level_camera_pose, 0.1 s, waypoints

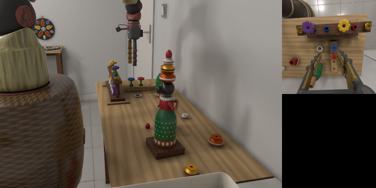R -38 270 1285, 0 100 -1, -21 1 98, 58. Camera 450, 0 34 94, 100 -1 0
R490567571500600499479501598058

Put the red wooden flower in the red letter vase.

R499574579500600500477500597058
